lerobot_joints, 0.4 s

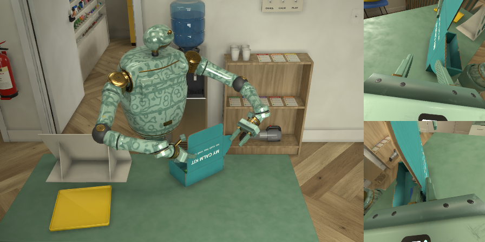R joints 63 45 -70 90 137 -62 -52, 499 -101 953, 0 84 -53, 100 -1 -1, 8. L joints 64 42 -65 74 146 -76 -58, 544 149 955, -1 -85 -52, -100 1 0, 55. Torso joints 345. Base. Camera 1693 -1037 2002, -70 52 -49, 60 80 -3
{"right_j1.pos": 63.2, "right_j2.pos": 45.4, "right_j3.pos": -70.1, "right_j4.pos": 89.6, "right_j5.pos": 136.8, "right_j6.pos": -62.2, "right_j7.pos": -52.3, "right_grip.pos": 7, "left_j1.pos": 64.3, "left_j2.pos": 42.4, "left_j3.pos": -65.5, "left_j4.pos": 73.6, "left_j5.pos": 146.0, "left_j6.pos": -76.2, "left_j7.pos": -58.4, "left_grip.pos": 50, "t1.pos": 344.7, "forward.pos": 0.0, "left.pos": 0.0, "turn_left.pos": 0.0}

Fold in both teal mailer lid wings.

{"right_j1.pos": 63.1, "right_j2.pos": 45.6, "right_j3.pos": -70.1, "right_j4.pos": 89.8, "right_j5.pos": 136.4, "right_j6.pos": -61.7, "right_j7.pos": -52.2, "right_grip.pos": 4, "left_j1.pos": 60.2, "left_j2.pos": 48.1, "left_j3.pos": -65.6, "left_j4.pos": 88.9, "left_j5.pos": 139.9, "left_j6.pos": -67.3, "left_j7.pos": -54.7, "left_grip.pos": 50, "t1.pos": 344.6, "forward.pos": 0.0, "left.pos": 0.0, "turn_left.pos": 0.0}
